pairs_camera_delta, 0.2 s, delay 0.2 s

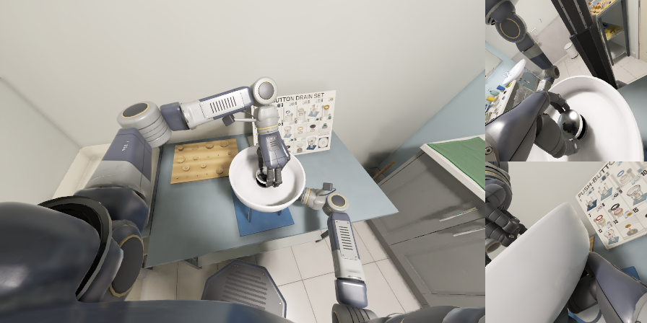R 79 99 588, -97 25 -2, -21 -77 61, 15, tips 14 27 124, 15 68 125, 7 46 63, -10 43 56, -22 42 51. L 74 39 512, 0 62 78, -34 -74 58, 58, tips 16 -10 125, 24 -83 125, 6 -84 125, -10 -42 58, -22 -41 52. Base. Head 13 52. Camera 662, 0 -62 -79

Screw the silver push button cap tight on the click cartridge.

R: position x=+0 y=+0 z=+0 rotation rx=+0.0 ry=+0.1 rz=-0.1 grip=-14 thumb thumb_x=+1 thumb_y=+15 thumb_z=-4 index index_x=+3 index_y=-16 index_z=-5 middle middle_x=+0 middle_y=-1 middle_z=+1 ring ring_x=+0 ring_y=+0 ring_z=+0 little little_x=+0 little_y=+0 little_z=+0 | L: position x=+0 y=+0 z=+0 rotation rx=+0.4 ry=-6.0 rz=-7.4 grip=+7 thumb thumb_x=-1 thumb_y=+4 thumb_z=+0 index index_x=-1 index_y=-4 index_z=+0 middle middle_x=+0 middle_y=-3 middle_z=+0 ring ring_x=+0 ring_y=+1 ring_z=+6 little little_x=+1 little_y=+2 little_z=+5 | base forward=+0 left=+0 turn_left=+0.0
